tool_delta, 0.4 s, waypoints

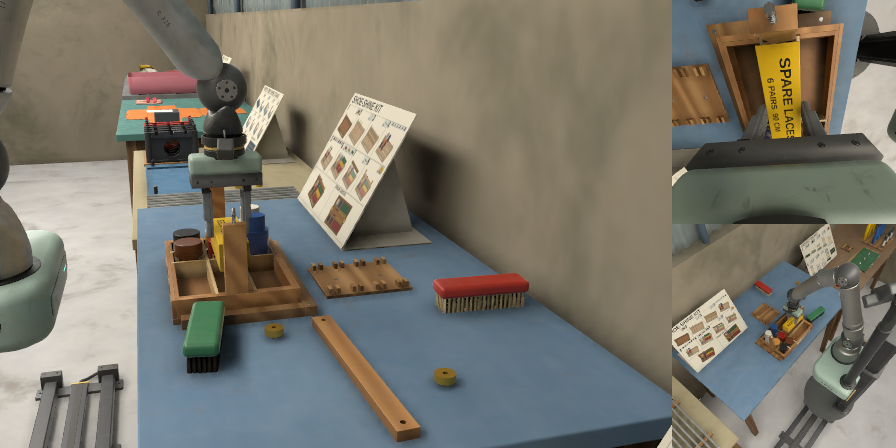R -176 325 1085, 0 100 -1, -97 0 -26, 46. Base. Camera 441, 0 28 96, 100 0 0

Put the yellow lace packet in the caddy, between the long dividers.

R500500515500500500496 B500500500
